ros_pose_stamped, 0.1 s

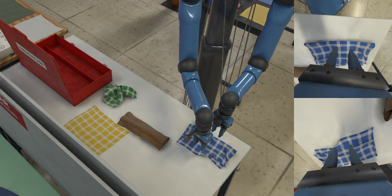R 496 -137 71, -6 6 -100, -75 -66 1, 37. L 414 -40 73, 5 -6 -100, 75 66 -1, 34. Base. Camera 1374 -416 1305, -69 1 -72, -1 100 3
right_pose: {position: {x: 0.4957, y: -0.1374, z: 0.0715}, orientation: {x: -0.911, y: 0.410, z: 0.041, w: 0.015}}
right_gripper: {position: 0.0369}
left_pose: {position: {x: 0.4144, y: -0.0396, z: 0.0725}, orientation: {x: 0.410, y: 0.911, z: -0.018, w: 0.034}}
left_gripper: {position: 0.0343}
base: {forward: 0.0000, left: 0.0000, turn_left: 0.000}

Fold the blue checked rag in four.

right_pose: {position: {x: 0.4990, y: -0.1285, z: 0.0632}, orientation: {x: -0.936, y: 0.350, z: 0.040, w: 0.016}}
left_pose: {position: {x: 0.4100, y: -0.0484, z: 0.0652}, orientation: {x: 0.350, y: 0.936, z: -0.016, w: 0.035}}
base: {forward: -0.0001, left: -0.0001, turn_left: 0.000}
